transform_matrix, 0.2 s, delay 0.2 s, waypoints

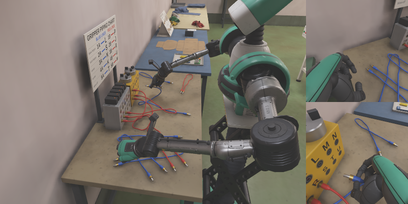R 498 -376 91, 49 22 -84, 7 -97 -22, 1, tips 17 35 106, 19 57 107, 7 45 63, -10 42 56, -22 41 51. L 433 322 180, -1 -49 -87, -100 3 -1, 13, tips 18 -27 106, 17 -67 108, 6 -43 74, -10 -40 66, -22 -39 59. Base. Camera 237 953 818, 15 -84 -53, -98 -18 0
right matrix: 0.870 0.066 0.489 0.498 -0.051 -0.974 0.222 -0.376 0.491 -0.218 -0.844 0.091; gripper: 0.001; thumb: 0.017 0.035 0.106; index: 0.019 0.057 0.107; middle: 0.007 0.045 0.063; ring: -0.010 0.042 0.056; little: -0.022 0.041 0.051
left matrix: -0.029 -1.000 -0.009 0.433 -0.868 0.030 -0.495 0.322 0.495 -0.007 -0.869 0.180; gripper: 0.013; thumb: 0.018 -0.027 0.106; index: 0.017 -0.067 0.108; middle: 0.006 -0.043 0.074; ring: -0.010 -0.040 0.066; little: -0.022 -0.039 0.059
base: 0.000 0.000 0.000

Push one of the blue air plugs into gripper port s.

right matrix: 0.860 -0.032 0.509 0.517 -0.139 -0.975 0.174 -0.376 0.491 -0.220 -0.843 0.083; gripper: 0.000; thumb: 0.020 0.055 0.093; index: 0.023 0.037 0.094; middle: 0.007 0.044 0.063; ring: -0.010 0.043 0.056; little: -0.022 0.042 0.051
left middle: 0.006 -0.044 0.073
base: 0.000 0.001 0.000
